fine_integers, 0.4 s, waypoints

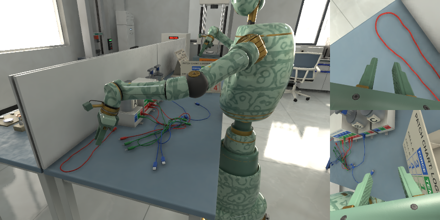R 353 -458 314, 35 55 -75, 26 -83 -49, 50. L 576 596 91, 33 27 -91, 67 -74 2, 30. Base. Camera 122 1119 499, 29 -87 -40, -95 -32 1
35275,-45831,31366,-25034,-1983,-5655,5020,57629,59601,9089,-27443,-10577,-6174,2962,0,0,0

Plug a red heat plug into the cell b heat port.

35267,-45794,31384,-25032,-1983,-5656,5020,57629,59599,9044,-27441,-10569,-6170,2962,1,-1307,22
